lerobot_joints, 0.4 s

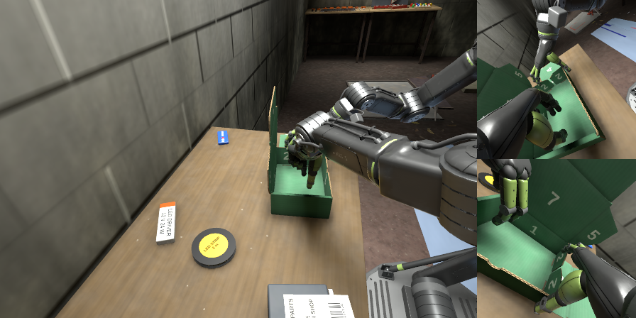R joints 27 25 -39 112 13 -82 39, 491 -112 864, 6 2 -100, 99 11 6, 96, tips 25 -6 125, 21 125 111, 4 132 108, -12 126 108, -30 122 87. L joints 84 37 -100 92 104 -43 -33, 490 71 901, 0 0 -100, -21 98 0, 35, tips 15 -22 124, 23 -72 125, 6 -71 125, -10 -40 66, -21 -39 60. Torso joints 444. Base. Camera 472 654 1356, 28 -78 -56, -95 -30 -6
{"right_j1.pos": 26.9, "right_j2.pos": 24.6, "right_j3.pos": -39.0, "right_j4.pos": 111.6, "right_j5.pos": 13.3, "right_j6.pos": -82.3, "right_j7.pos": 38.6, "right_grip.pos": 100, "right_thumb_x.pos": 25.2, "right_thumb_y.pos": -6.0, "right_thumb_z.pos": 124.7, "right_index_x.pos": 21.2, "right_index_y.pos": 125.2, "right_index_z.pos": 111.4, "right_middle_x.pos": 4.4, "right_middle_y.pos": 132.3, "right_middle_z.pos": 107.6, "right_ring_x.pos": -12.1, "right_ring_y.pos": 126.5, "right_ring_z.pos": 108.0, "right_little_x.pos": -29.6, "right_little_y.pos": 121.8, "right_little_z.pos": 87.4, "left_j1.pos": 83.6, "left_j2.pos": 37.5, "left_j3.pos": -100.1, "left_j4.pos": 91.6, "left_j5.pos": 103.5, "left_j6.pos": -43.1, "left_j7.pos": -32.7, "left_grip.pos": 36, "left_thumb_x.pos": 14.9, "left_thumb_y.pos": -21.7, "left_thumb_z.pos": 124.3, "left_index_x.pos": 23.5, "left_index_y.pos": -71.7, "left_index_z.pos": 125.3, "left_middle_x.pos": 5.9, "left_middle_y.pos": -71.5, "left_middle_z.pos": 125.0, "left_ring_x.pos": -9.9, "left_ring_y.pos": -40.3, "left_ring_z.pos": 66.4, "left_little_x.pos": -21.0, "left_little_y.pos": -39.4, "left_little_z.pos": 59.9, "t1.pos": 444.3, "forward.pos": 0.0, "left.pos": 0.0, "turn_left.pos": 0.0}

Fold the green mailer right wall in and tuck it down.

{"right_j1.pos": 29.2, "right_j2.pos": 27.4, "right_j3.pos": -36.7, "right_j4.pos": 114.9, "right_j5.pos": 20.5, "right_j6.pos": -83.1, "right_j7.pos": 33.5, "right_grip.pos": 100, "right_thumb_x.pos": 25.2, "right_thumb_y.pos": -5.7, "right_thumb_z.pos": 124.8, "right_index_x.pos": 20.4, "right_index_y.pos": 125.1, "right_index_z.pos": 111.0, "right_middle_x.pos": 4.6, "right_middle_y.pos": 130.1, "right_middle_z.pos": 109.2, "right_ring_x.pos": -12.0, "right_ring_y.pos": 126.3, "right_ring_z.pos": 108.1, "right_little_x.pos": -29.5, "right_little_y.pos": 122.0, "right_little_z.pos": 87.4, "left_j1.pos": 79.5, "left_j2.pos": 29.6, "left_j3.pos": -103.2, "left_j4.pos": 86.7, "left_j5.pos": 94.3, "left_j6.pos": -35.8, "left_j7.pos": -21.3, "left_grip.pos": 36, "left_thumb_x.pos": 15.0, "left_thumb_y.pos": -21.8, "left_thumb_z.pos": 124.3, "left_index_x.pos": 23.4, "left_index_y.pos": -71.7, "left_index_z.pos": 125.3, "left_middle_x.pos": 5.9, "left_middle_y.pos": -71.6, "left_middle_z.pos": 125.0, "left_ring_x.pos": -9.9, "left_ring_y.pos": -40.4, "left_ring_z.pos": 66.3, "left_little_x.pos": -20.8, "left_little_y.pos": -39.4, "left_little_z.pos": 60.0, "t1.pos": 444.2, "forward.pos": 0.1, "left.pos": 0.0, "turn_left.pos": 0.0}
